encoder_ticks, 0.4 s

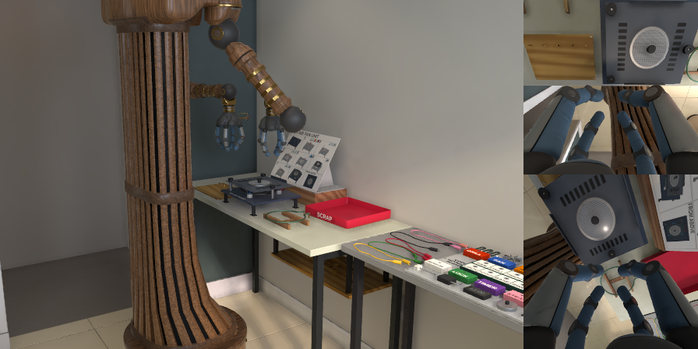R joints 61 42 -109 126 41 -105 142, 443 -113 298, 0 0 -100, 25 -97 0, 43, tips 0 -32 179, 31 0 179, 0 31 179, -31 0 179. L joints 61 58 -124 136 44 -92 -147, 368 141 296, 0 0 -100, 63 -77 0, 44, tips 0 32 179, 32 0 179, 0 -31 179, -31 0 179. Torso joints 690. Base. Camera -1232 -2185 789, 60 77 -22, 79 -61 0
2743,2528,803,3481,2514,854,3667,43,0,-32,179,31,0,179,0,31,179,-31,0,179,2745,2713,632,3592,2552,998,375,44,0,32,179,32,0,179,0,-31,179,-31,0,179,690,0,0,2048

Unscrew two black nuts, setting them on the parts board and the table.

2740,2528,810,3484,2517,849,3668,44,0,-31,179,32,0,179,0,32,179,-32,0,179,2744,2714,638,3597,2557,994,375,44,0,32,178,32,0,179,0,-32,179,-32,0,179,647,0,0,2048
